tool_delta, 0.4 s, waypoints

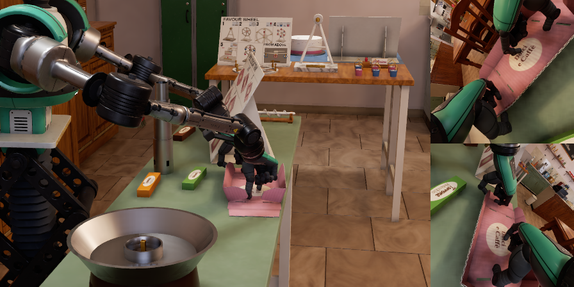R 98 598 1615, 1 100 0, 40 0 92, 39, tips 15 9 114, 15 82 115, 6 44 74, -10 40 66, -21 39 60. L 54 595 1780, -12 96 26, -97 -17 18, 16, tips 17 -25 106, 17 -69 107, 6 -44 74, -10 -40 66, -21 -39 60. Camera 1454, 0 28 96, 100 0 0

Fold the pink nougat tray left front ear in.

R500498519502501500497t500507501i500506502m500500500r500500500l500500500 L519444489507510502499t500500500i500500500m500500500r500500500l500500500
